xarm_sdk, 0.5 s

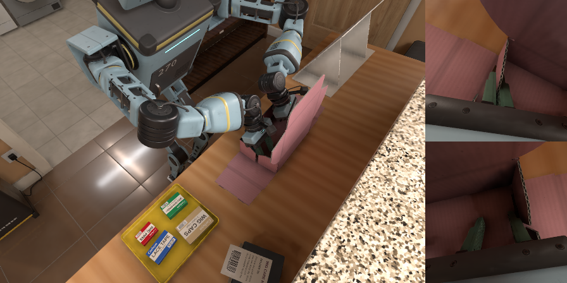R 568 -42 819, 48 0 -88, 1 -100 1, 43. L 583 133 822, 54 14 -83, 26 -97 0, 3. Base. Camera 790 -520 1590, -43 42 -80, 76 65 -7
right.set_servo_cartesian([568.4, -41.6, 818.6, 179.4, -28.8, 1.1])
right.set_gripper_position(336)
left.set_servo_cartesian([582.7, 133.3, 821.8, 179.7, -34.1, 15.2])
left.set_gripper_position(22)
base.move(0.0, 0.0, 0.0)

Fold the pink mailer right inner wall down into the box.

right.set_servo_cartesian([563.8, -59.5, 909.4, 180.7, -11.1, 0.2])
right.set_gripper_position(310)
left.set_servo_cartesian([585.2, 133.9, 804.8, 178.6, -35.4, 15.4])
left.set_gripper_position(31)
base.move(-0.1, 0.0, 0.0)
